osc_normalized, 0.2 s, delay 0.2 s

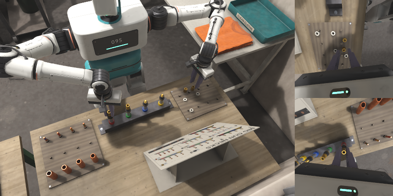R 369 -123 129, 0 0 -100, -42 -91 0, 17. L 321 363 61, 0 0 -100, -99 -16 0, 33. Base. Camera 831 -149 991, -47 22 -85, 37 93 3

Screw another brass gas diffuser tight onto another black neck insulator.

[0.000, -0.001, 0.003, -0.001, 0.000, -0.586, 1.00, 0.000, 0.000, 0.000, 0.000, 0.000, 0.000, 0.48, 0.000, 0.000, 0.000]
